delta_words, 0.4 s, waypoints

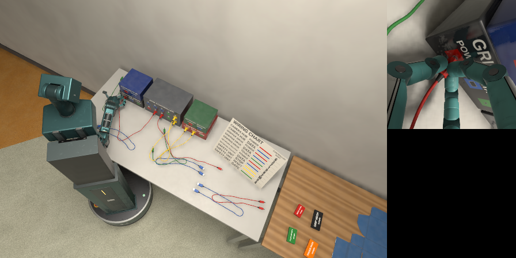R -406 1603 1083, 40 57 72, 89 -41 -18, 5, tips 0 -14 152, 2 1 147, -13 8 152. Base. Camera 2449, 7 88 47, 100 -8 0

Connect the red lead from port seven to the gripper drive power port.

R right 1 down 1 away 2 open 4t500498499i502501500m499501499 B501500500
